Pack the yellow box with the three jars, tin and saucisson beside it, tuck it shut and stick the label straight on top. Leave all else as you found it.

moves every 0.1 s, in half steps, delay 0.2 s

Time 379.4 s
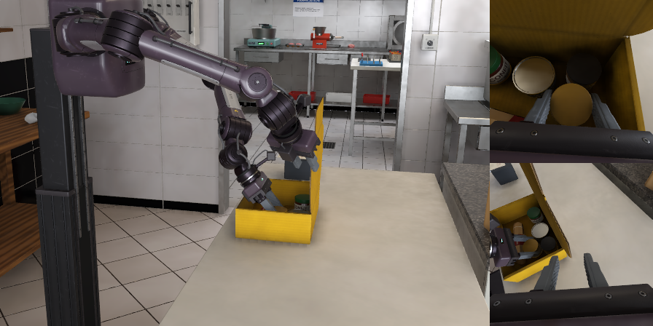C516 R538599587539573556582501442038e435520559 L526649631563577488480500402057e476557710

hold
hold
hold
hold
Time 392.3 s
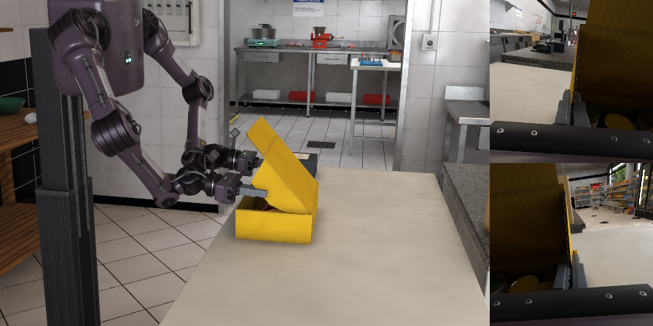C516 R515626616597508477477504403002e422577578 L527625682598508484485496401002e457578753

hold
R501498503
R503498504
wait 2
R501498503499500502522
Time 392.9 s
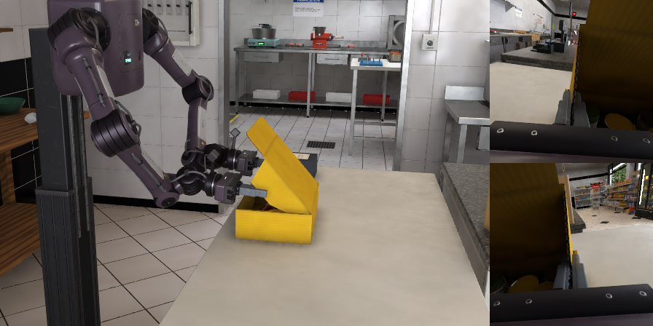C516 R515626616597508477477504403002e422577579 L527625682598508484485496401002e457578753

hold
hold
hold
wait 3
R479498504e482510499
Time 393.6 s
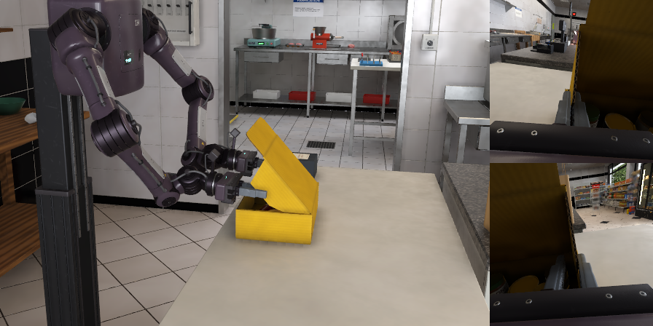C516 R515626616597508477477504403019e422577579 L527625682598508484485496401002e456578753

R457496510e463518497
R429494515e445524496
R411490516503500499526e428526494
R422482484511504504500e416506469
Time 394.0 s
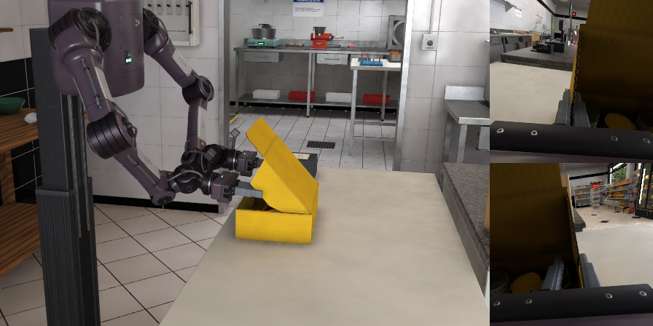C516 R511626617597509477477504403024e418579578 L527626682598508484485496401002e456578753

R449474439523506508500e414474440
R473468414531506510500e420450425
R487466410534506512500e439430422
R500460422533506514500
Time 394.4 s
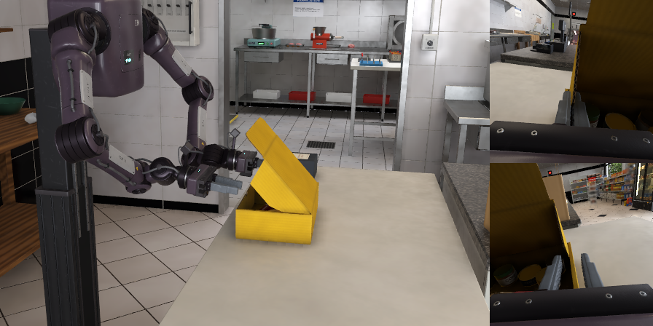C516 R495622613596515476474512404037e401579571 L527626682598508484484496401002e457578753

R512452438533506514500
R523442460533506514500
R533434477533506514500
R540434495532506513500
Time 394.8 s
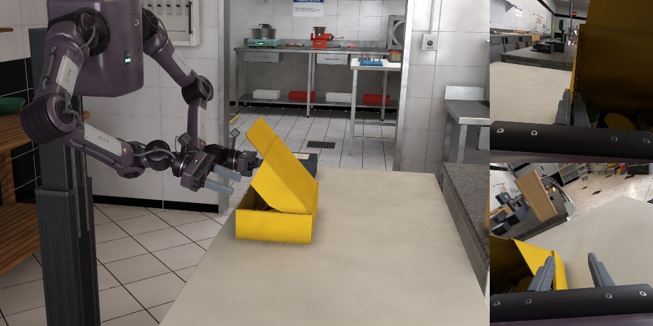C516 R494615597593529477469530410050e391562555 L527626682598508484485496401002e456578753

R540436506528506511500
R540440515527506513500
R537446523527504513500
R532450529525504512500
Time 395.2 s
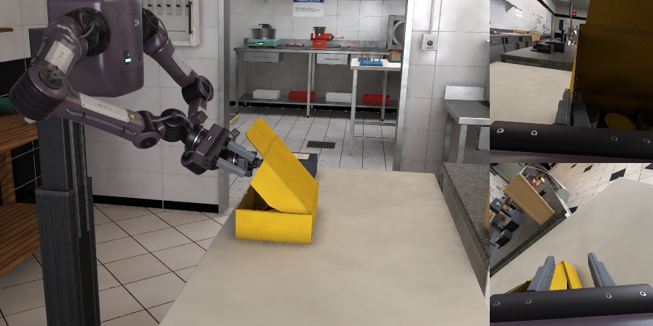C516 R503599593588544482460549423050e390548548 L527626682598508484485496401002e456578753

R529458542527504513500
R529464558533506514500
R526474577535508515500
R519484593534506517500
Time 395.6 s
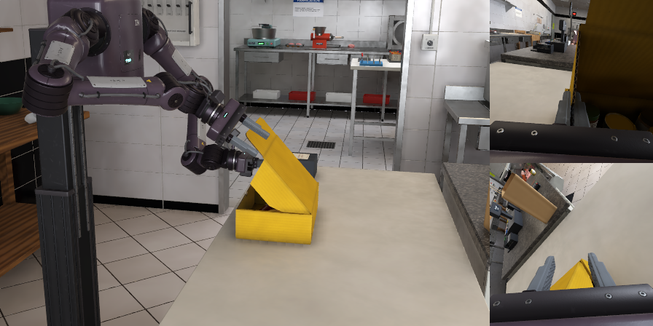C516 R510589598584553487453558433050e397549549 L527626682598508484485496401002e456578753

R514490605534506517500e602550567
R513494608532506516500e599532569
R512496610532506516500e589524573
R511498612532508516500e582516571
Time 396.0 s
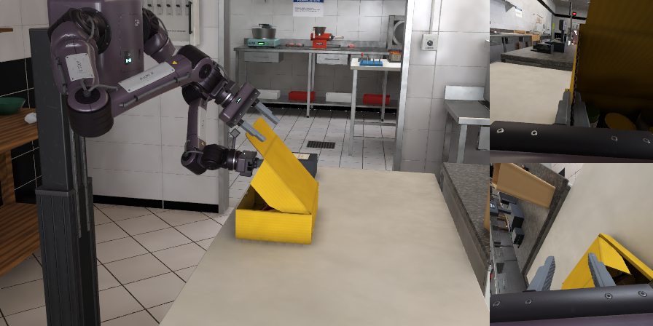C516 R516583618576564500442568455050e417561560 L527626682598508484485497401002e456578753

R508500601532506513500e562498553
R498504584526506510500e541498537
R484516557517504507500
R468530528
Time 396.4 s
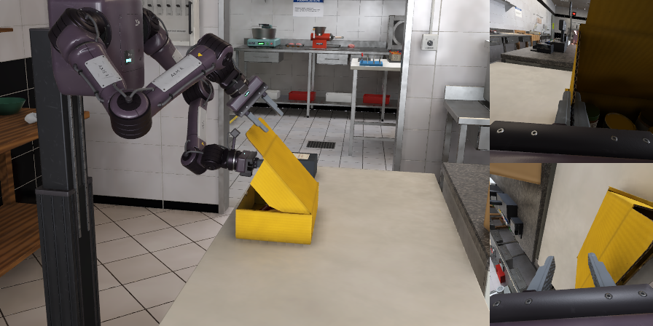C516 R519583641569571513433570475050e434564575 L527626682598508484484496401002e456578753

R466538508502500501500
R473542503
R478546502e461520487
R483552502e459522486
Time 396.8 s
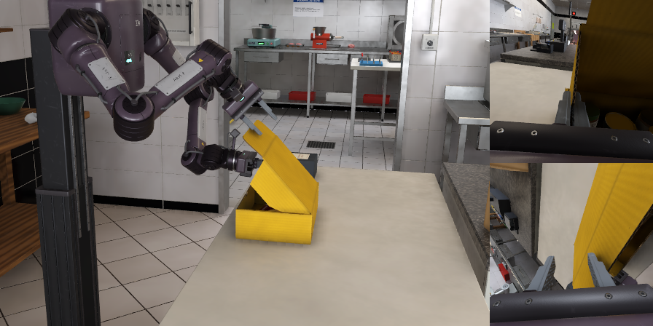C516 R515588649567572517431570482049e433567576 L527626682598508484484497401002e456579753

R494554499
R508552498
R517548494
R518540492
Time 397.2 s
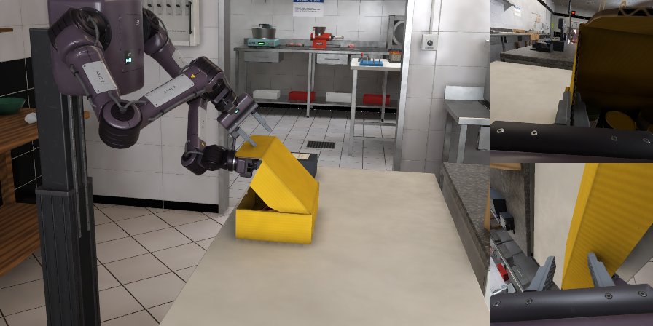C516 R512597650568572518431570482049e426571574 L527627682598508484484497401002e456578753

R513528493
R505518496
hold
hold
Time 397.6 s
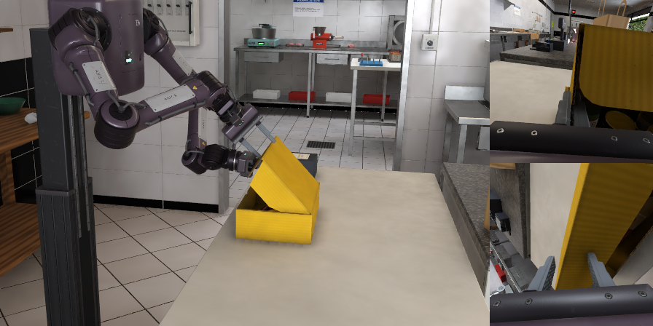C516 R515604650567572518430570482050e425571573 L528627682598509484484497401002e457578753

L498498499499500497522
hold
hold
hold
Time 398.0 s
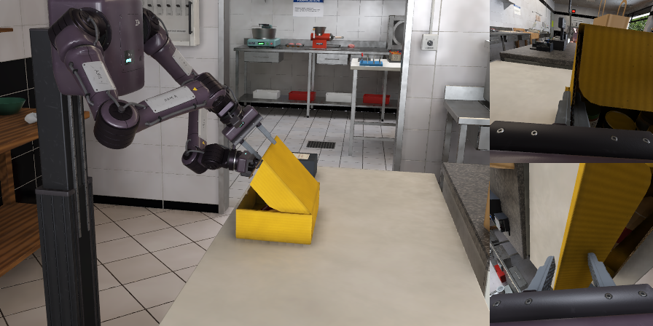C516 R515605650567572518430569482050e425571573 L528626682598509484484497401002e457578753

L497500501
hold
hold
L485498503
L465496505e483510509
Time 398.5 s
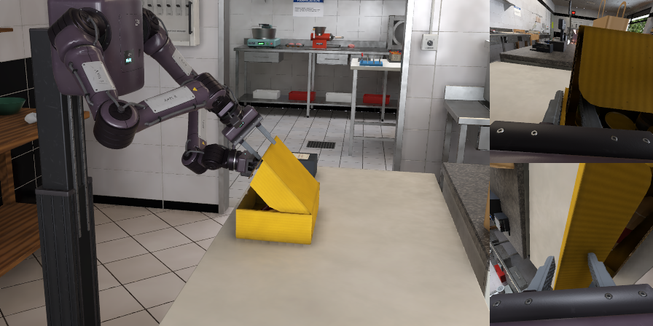C516 R515605650567572518430569482050e425571573 L528626682598508484484497401024e457578753

L440496510e461520520
L419494514500500500514e438528529
L428494530492498502500e429522540
L459500553478496506500e438506552
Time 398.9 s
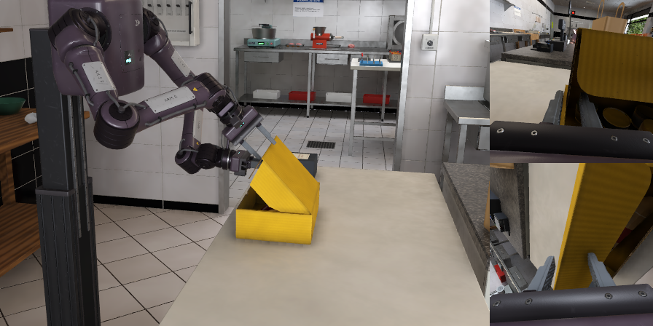C516 R515605650567572518430569482050e425571573 L521626683598509484484497401024e452580755

R497512496500502500500 L489506568470494508500e450492557
R493526496499504502500 L508510571467494509500e458484554
R488534498498506503500 L515510571467494509500e462480552
R486538497498508503500 L515508571466494511500e465476549
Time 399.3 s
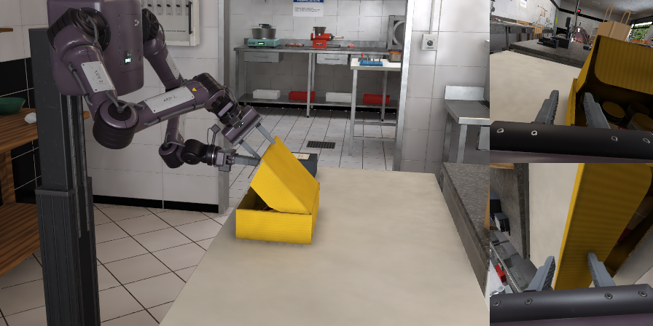C516 R514606650567572518430569483050e424571573 L511626693598511485487483402038e439582766

R486540497498508503500 L513508571466494511500
R487540495498508503500 L511508570467494509500
R489540496498508503500 L511508570466494511500
R490538497498508503500 L511506570466494511500
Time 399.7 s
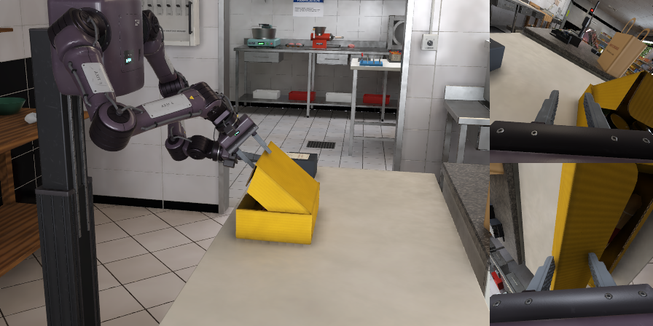C516 R511613650566574514427567486051e422572573 L514628709598515486494458410038e432576778

R493528496 L510508572468494512500
R498516495499502502500 L510508572468494512500
L511506570466494511500
L509506569466494511500
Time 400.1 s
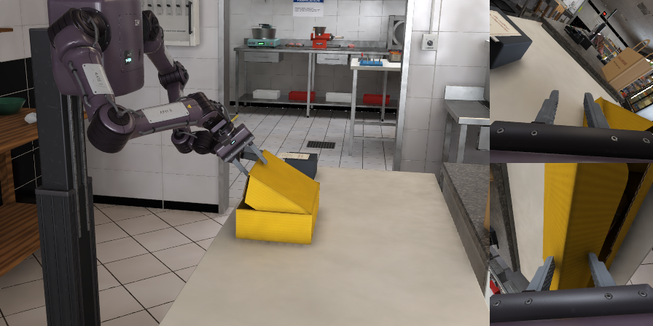C516 R509620650564576510425565489052e421573573 L517630725597520486502436423038e430568786

L509506569467492509500
L509506569467492509500
L510506568466494511500
L512504569466494511500
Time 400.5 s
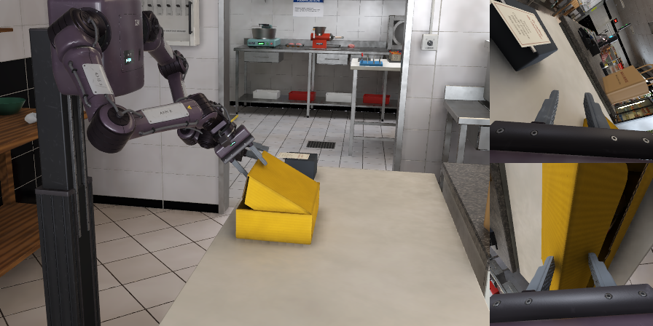C516 R508621650564576510424565489052e421574574 L519631741596524485511419442038e429559793

L509506569466494511500
L509506569466494511500
L510506568468494512500
L511504566469494510500
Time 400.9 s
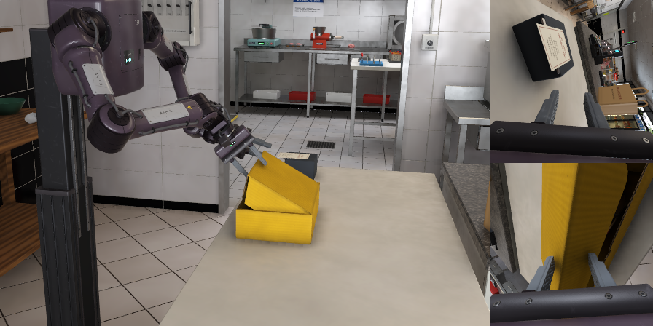C516 R508621650564576510424565489052e421574574 L521633755595527484519409462038e428551797

L508504555473494508500
L505504540480496507500
L502500522489498503500
L500498509
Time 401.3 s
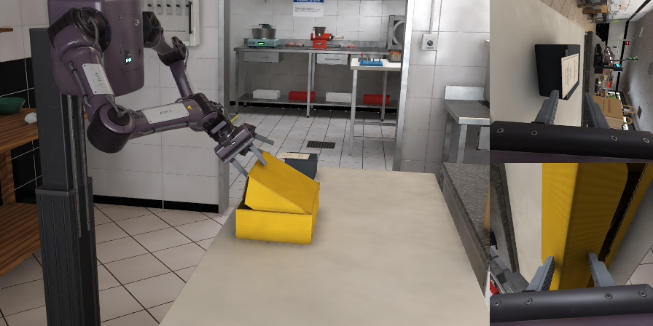C516 R508621650564576510424565489052e421574574 L524635771593530480528405488038e428547798

hold
hold
hold
hold
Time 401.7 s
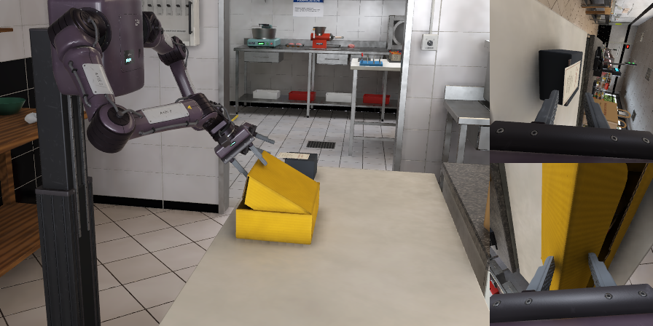C516 R508621650564576510424565489052e421574574 L525635774593530480530405493038e428547798

L497498496
L498496495
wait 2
R503504495
R500518496499504502500
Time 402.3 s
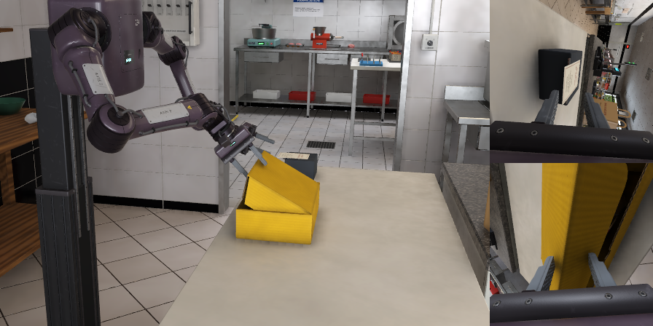C516 R508621650564576510424565489052e421574574 L524635774593530480530405493038e428547798

R497532496498508503503
R495540497498510503500
R491538495498510503500
R478530499498506503500
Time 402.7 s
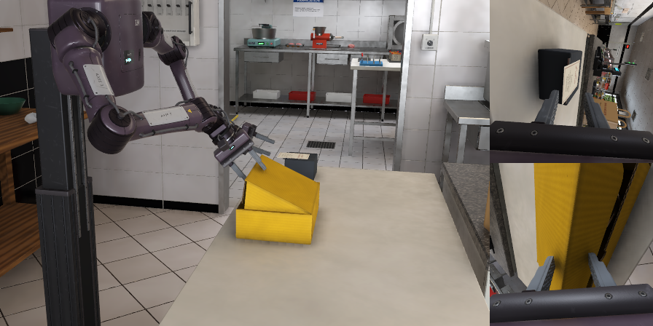C516 R508624651563577508423563491051e421574575 L524635774593530480530405493038e428547798

R465522501 L501498498
R469534501 L510502494
R482546499 L520504493
R492546498 L528508491
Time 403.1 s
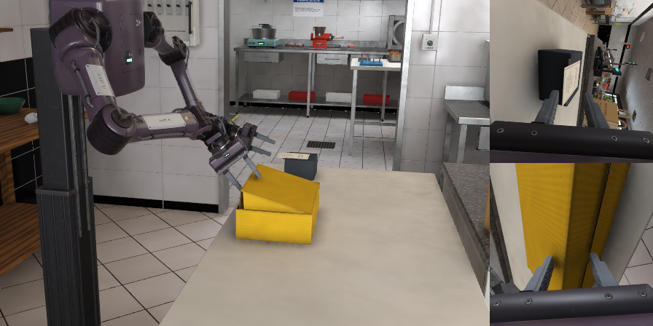C516 R503632651561579505421562495055e421575575 L526635774593531480530405493038e428547798

R497538498500500500500 L533510494e517520487
R499530497 L532508493
R499524497 L527506492
R499514497 L513504493499500502500
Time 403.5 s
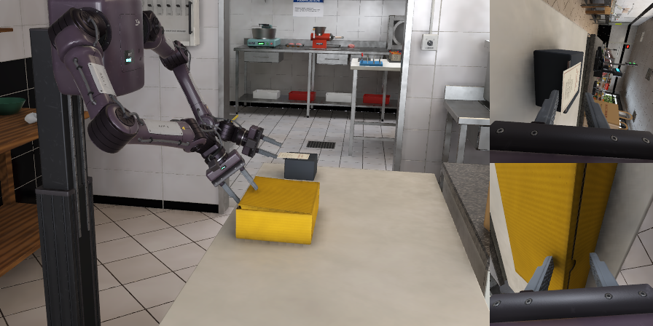C516 R502641651562579505422562495055e422574574 L532637772593530480530405493038e430551796

hold
hold
L497498498500500500462
hold
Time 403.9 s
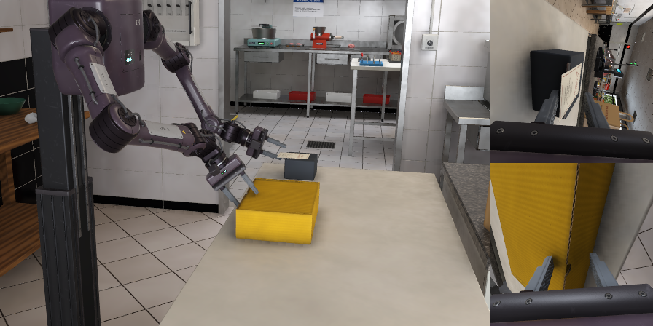C516 R502643651562579504422562494055e423574575 L535638772593531480530405494038e432553795

hold
hold
hold
hold
hold
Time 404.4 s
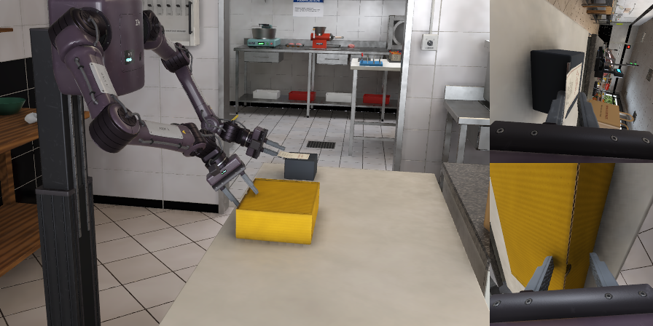C516 R502643651562579504422562494055e423574575 L535638772593531480530405494012e432553795

hold
hold
hold
R497480498 L496482500
R499458497500498500465 L491462500
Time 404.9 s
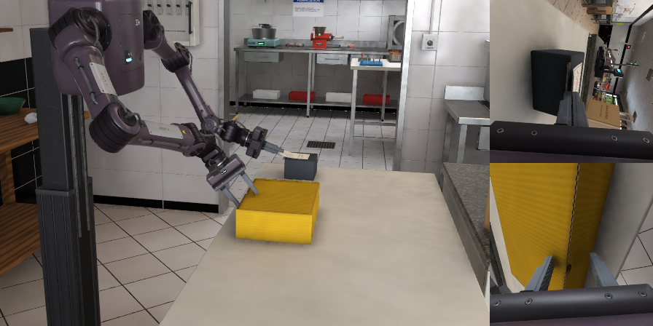C516 R502643651562579504422562494055e423574575 L535638772593531480530405494000e431553795

R503444495495492497500 L480444503
R505444491489484496500 L472430500
R510460490485476494500 L471430486501500498500
R514482487482472495500 L475442463499500497500
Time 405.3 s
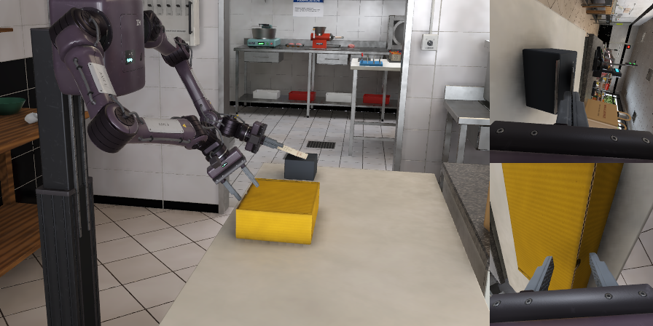C516 R502638651562579505422562493055e422573573 L534633772593531480530405494000e431546798

R518492485482472495500 L482468430500500496500
R517492487482470495500 L487492405498500495500
R515490486483470493500 L488502395498500495500
R514490487482470492500 L488502395499500493500
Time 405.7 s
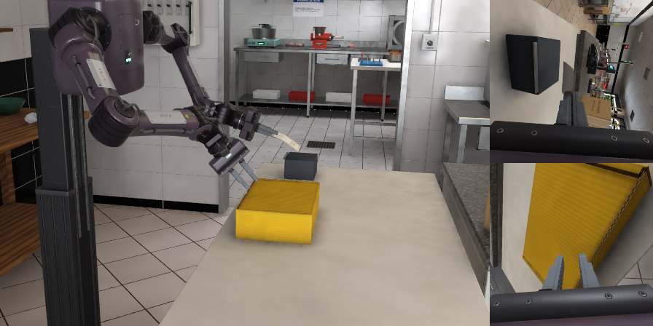C516 R506630649564577507429562468020e424569570 L528620764593530480529405493000e430536801

R513490489482470492500 L486502395499500493500
R514490487481470494500 L486504395498500495500
R515490486482470495500 L487504394498500495500
R514492487482470495500e513472489 L487502394498500495500e510574458
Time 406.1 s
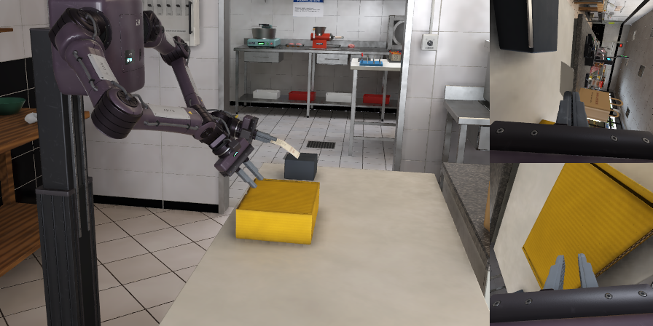C516 R509629646566575512442560445020e426563567 L526621741595525480525403494000e430549797

R513492485482472492500 L487502394498500495500e512574450
R515490486482472492500 L487504396498500495500e509574443
R514490487482470495500 L486504395498500495500e507574435
R513490489482470495500 L486502395498498495500e506570428
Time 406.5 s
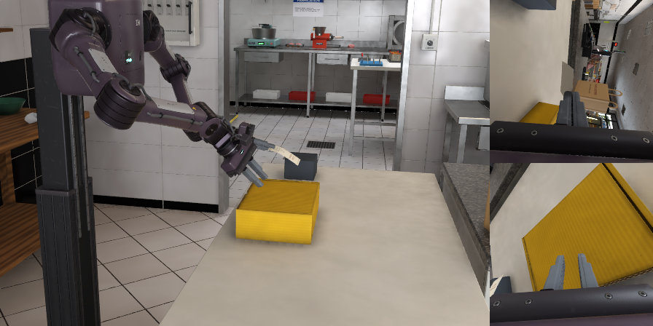C516 R513627643566573516460553425020e429557564 L524622718596521480521402495000e431565788

R511492488481470494500 L487502396499498493500
R512492486481470494500 L486504395499500493500
R514492487483470493500 L486504395
R513492489483470493500 L487504396498500495500
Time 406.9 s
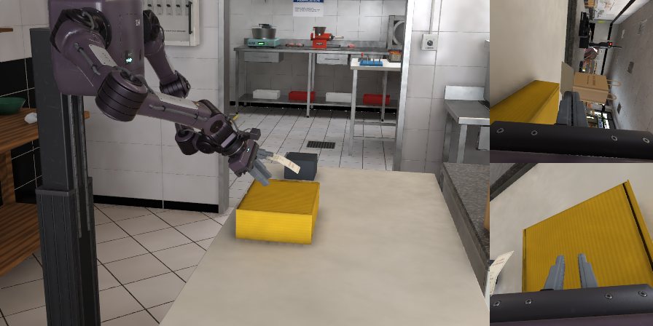C516 R516625641565573521481542411020e430552563 L521623695597517481516401497000e432580773

R513490489481470494500 L486504398498500495500
R514490487481470494500 L485504397498500495500e506532404
R513490489482470495500 L487502401498500495500e507524403
R513492489482472495500 L488502408498500495500e500516406
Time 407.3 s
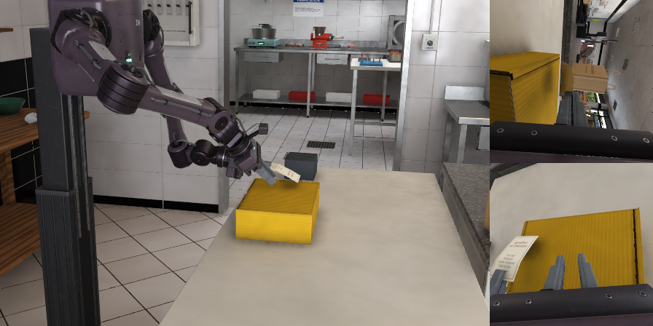C516 R520624638563573525504530405020e431548562 L519624672597513481513401497000e432591753

R513492489482472492500 L490502428e498508423
R512492491482470492500 L492502449499500497500e499504444
R512490491481470494500 L495500476
R511490492482472495500
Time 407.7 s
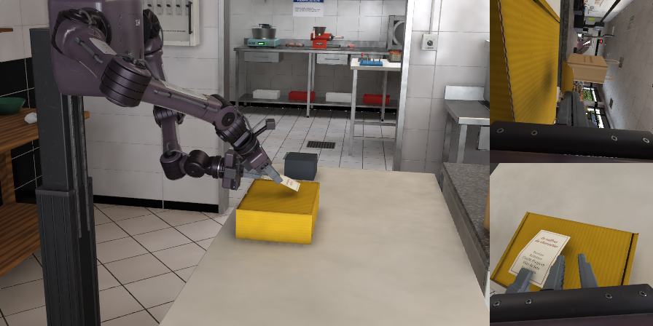C516 R523622635561574529527515405020e433544561 L517625652598509481509400498000e432595733

R509492496487480495500
R506496497490486497500 L498498503
hold
hold
